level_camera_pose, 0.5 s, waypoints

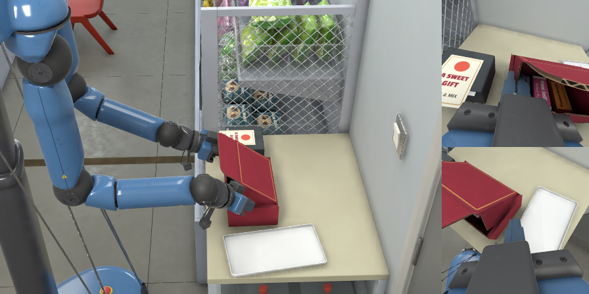R 70 1275 1269, 53 71 46, 72 -9 -69, 0. L 42 1301 1520, 92 39 3, 4 -1 -100, 7. Base. Camera 1407, 0 64 77, 100 1 0
R518819567553571546572491431000 L511825630592539503504499400007 B500500500

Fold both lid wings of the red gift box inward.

R538819585526575561597480485000 L511825630592539503504499400006 B501500500
